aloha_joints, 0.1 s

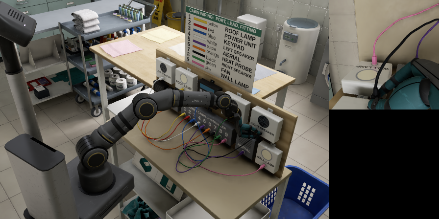R joints 28 50 -20 52 -3 44 -152, 543 -465 210, 45 -86 -23, -11 21 -97, 3, tips 16 30 105, 13 52 107, 5 38 53. Torso joints 574. Base. Camera -547 -762 1054, 68 48 -56, 57 -82 -1
[0.482, 0.869, -0.343, 0.912, -0.050, 0.762, -2.650, 0.03, 0.016, 0.030, 0.105, 0.013, 0.052, 0.107, 0.005, 0.038, 0.053, 0.574, 0.000, 0.000, 0.000]

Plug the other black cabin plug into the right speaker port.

[0.482, 0.872, -0.344, 0.907, -0.050, 0.767, -2.648, 0.06, 0.016, 0.028, 0.104, 0.013, 0.054, 0.106, 0.005, 0.038, 0.053, 0.574, 0.000, 0.000, 0.000]
